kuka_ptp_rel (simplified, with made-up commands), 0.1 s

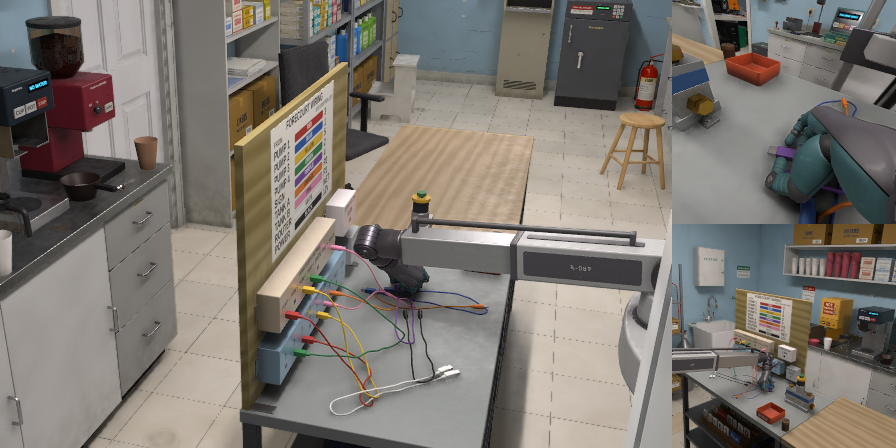R joints 10 83 255 -35 -109 167, 680 -243 1, 10 -46 -88, -99 -16 -3, 7, tips 20 29 103, 18 67 105, 6 36 87, -9 32 78, -18 32 70. Torso joints 628. Base. Camera 367 1699 1028, 24 -89 -40, -96 -27 2

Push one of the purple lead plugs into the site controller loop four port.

PTP_REL {A1 -0.03, A2 0.30, A3 -1.0, A4 -0.05, A5 -0.26, A6 -0.15}
GRIP(11.9)
SET_index({index_x 1.0, index_y 0.0, index_z 0.0})
